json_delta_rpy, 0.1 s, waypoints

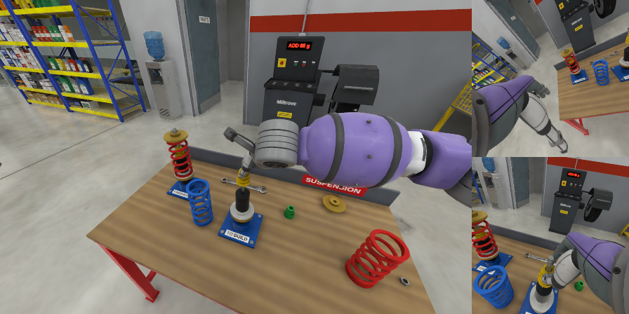R 558 -25 281, 17 38 -91, 92 -39 1, 10, tips 15 28 124, 15 62 125, 6 45 63, -10 43 55. L 348 425 425, 0 0 -100, -100 0 0, 96, tips 15 12 123, 21 -106 124, 4 -106 125, -13 -107 122. Base. Head 0 36. Camera 176 0 603, 81 0 -58, 0 -100 0

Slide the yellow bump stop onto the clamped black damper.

{"right": {"position": {"x": -0.1, "y": -0.2, "z": -24.6}, "rotation": {"roll": -0.1, "pitch": 0.6, "yaw": -0.1}, "grip": 0.00, "thumb": {"thumb_x": 2.9, "thumb_y": 30.2, "thumb_z": -11.8}, "index": {"index_x": 5.7, "index_y": -29.3, "index_z": -13.0}, "middle": {"middle_x": -0.1, "middle_y": -0.5, "middle_z": 0.8}, "ring": {"ring_x": 0.0, "ring_y": -0.5, "ring_z": 0.4}}, "left": {"position": {"x": 0.2, "y": 0.1, "z": -0.1}}, "base": {"forward": 0.0, "left": -0.3, "turn_left": 0.0}, "head": {"pan": 1.0, "tilt": 0.0}}
